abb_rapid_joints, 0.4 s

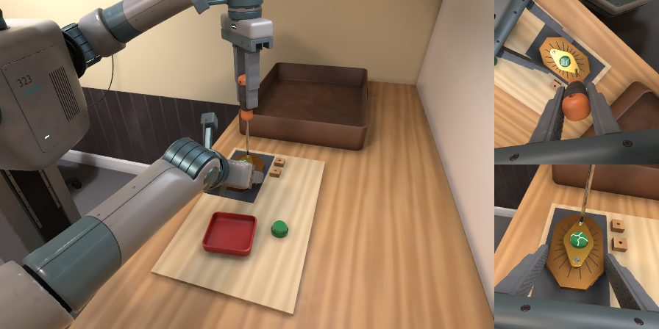R joints 76 51 -79 115 -82 45 -21, 583 -67 829, 16 76 -63, 98 -20 0, 88. L joints 114 14 -93 85 -68 95 -73, 598 0 989, 0 0 -100, -58 82 0, 33. Torso joints 523. Base. Camera 674 -622 1256, -10 81 -58, 99 11 -2
T_ROB_R: MoveAbsJ [76.3,50.5,-78.9,115.5,-82.0,45.0,-20.7], vmax, fine, tool0;
T_ROB_R: g_MoveTo 87.6;
T_ROB_L: MoveAbsJ [113.8,13.6,-92.7,84.8,-67.6,94.9,-73.2], vmax, fine, tool0;
T_ROB_L: g_MoveTo 32.7;
Set_torso [522.9];
Set_base [0.0,0.0,0.0];

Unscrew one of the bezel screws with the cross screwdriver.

T_ROB_R: MoveAbsJ [76.4,50.5,-78.9,115.4,-82.0,45.1,-20.6], vmax, fine, tool0;
T_ROB_R: g_MoveTo 77.6;
T_ROB_L: MoveAbsJ [118.4,13.1,-100.1,85.4,-62.5,89.6,-15.2], vmax, fine, tool0;
T_ROB_L: g_MoveTo 0.0;
